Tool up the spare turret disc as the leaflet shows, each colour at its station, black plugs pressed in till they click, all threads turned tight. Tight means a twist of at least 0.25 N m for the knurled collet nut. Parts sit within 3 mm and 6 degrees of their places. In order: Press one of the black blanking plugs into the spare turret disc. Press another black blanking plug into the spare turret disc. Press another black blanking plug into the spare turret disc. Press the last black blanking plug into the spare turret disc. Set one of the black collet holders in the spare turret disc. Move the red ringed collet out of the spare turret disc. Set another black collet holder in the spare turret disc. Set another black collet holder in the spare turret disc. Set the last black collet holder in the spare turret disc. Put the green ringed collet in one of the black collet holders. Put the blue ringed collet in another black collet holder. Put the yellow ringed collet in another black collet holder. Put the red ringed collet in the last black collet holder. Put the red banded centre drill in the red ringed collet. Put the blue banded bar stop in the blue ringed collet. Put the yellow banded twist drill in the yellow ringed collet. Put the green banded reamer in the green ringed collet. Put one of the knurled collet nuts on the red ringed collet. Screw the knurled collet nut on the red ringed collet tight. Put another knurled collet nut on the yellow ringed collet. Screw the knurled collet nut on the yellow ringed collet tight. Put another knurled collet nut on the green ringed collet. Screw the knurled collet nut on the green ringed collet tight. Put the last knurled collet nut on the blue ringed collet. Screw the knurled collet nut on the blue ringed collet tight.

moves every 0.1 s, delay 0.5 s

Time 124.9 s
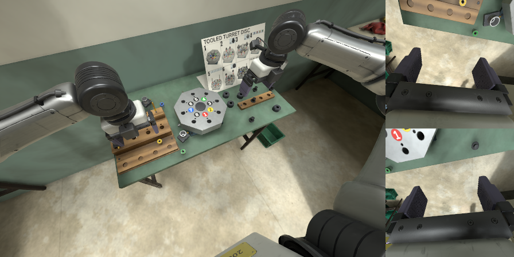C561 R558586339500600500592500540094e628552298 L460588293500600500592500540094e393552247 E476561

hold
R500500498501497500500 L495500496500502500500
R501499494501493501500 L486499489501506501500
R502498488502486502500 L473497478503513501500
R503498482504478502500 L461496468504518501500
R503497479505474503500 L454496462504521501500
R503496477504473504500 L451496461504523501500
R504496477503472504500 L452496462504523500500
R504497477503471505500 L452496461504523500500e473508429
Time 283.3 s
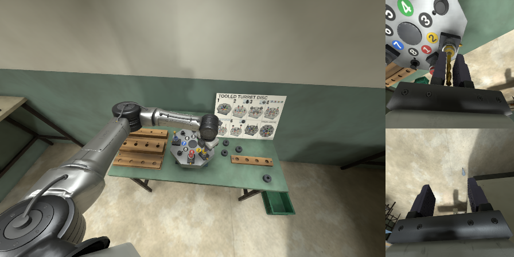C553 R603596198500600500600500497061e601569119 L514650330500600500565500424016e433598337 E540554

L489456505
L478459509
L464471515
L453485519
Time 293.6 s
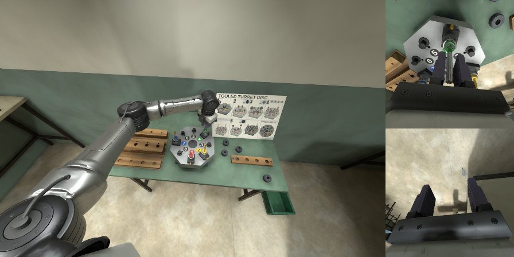C553 R603595198500600500600500497061e601569119 L516645364500600500565500424018e439597337 E540554

L500489500500500500540
L500496500500500500540
hold
hold
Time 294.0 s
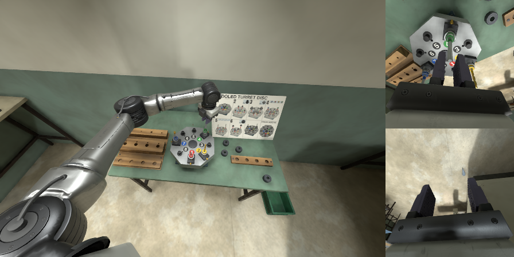C553 R603596198500600500600500497061e601569119 L516633364500600501565500424018e438591338 E540554

hold
hold
hold
B501498500
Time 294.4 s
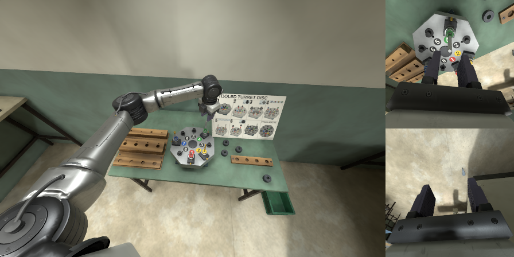C553 R603596198500600500600500497061e601569119 L516628364500600501565500424042e438590339 E540554

B505492500
B512483500
B519474499
B524466499
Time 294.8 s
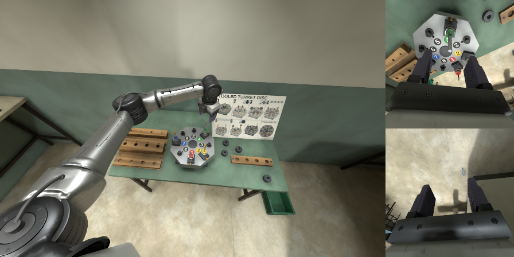C553 R603596198500600500600500497061e601569119 L516628364500600501565500424060e438590339 E540554

B528459500
B532453500
B535449499
L502500500 B537447499
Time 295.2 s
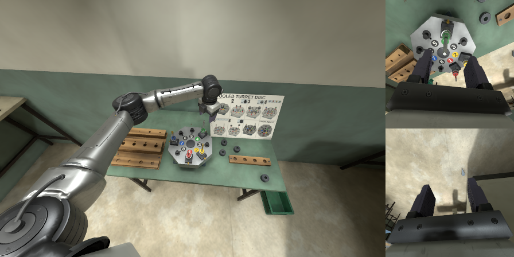C554 R609594196500600500600500496061e607568116 L523627362500600501564500423060e446588337 E540554

B538446499
B538446499
B537448499
B534451500
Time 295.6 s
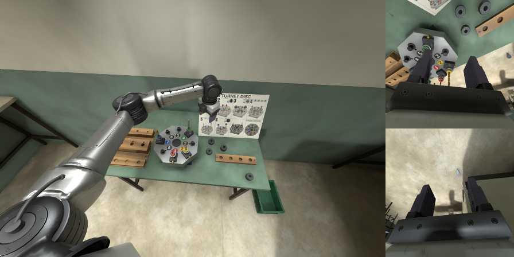C554 R613599197500600500600500497061e611573118 L528632363501600501564500423060e450593339 E540554

B531455500
B527461500
B522468499
B517477499
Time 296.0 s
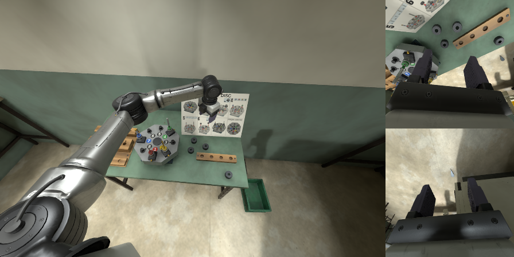C553 R612598201500600500600500498061e610571122 L524630366501600501565500424060e446592341 E540554

B511485500
hold
hold
hold
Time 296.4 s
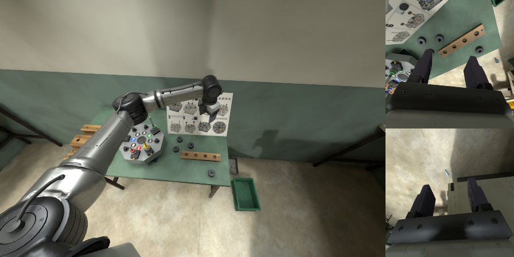C554 R612595194500600500600500497061e609569114 L525628359501600501564500424060e447589335 E540554

hold
hold
hold
hold
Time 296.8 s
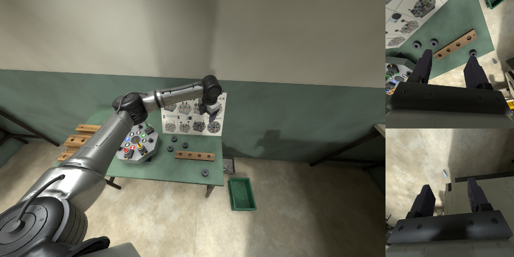C553 R602595192500600500600500497061e600569113 L516628358500600501564500423060e438589334 E540554

hold
hold
E507500
E530499
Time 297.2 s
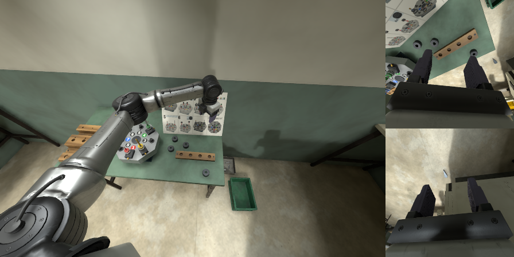C553 R603595192500600500600500497061e601569113 L517628358500600501564500423060e439589334 E540554

E562497
E592495
E608493
E605493
E582495
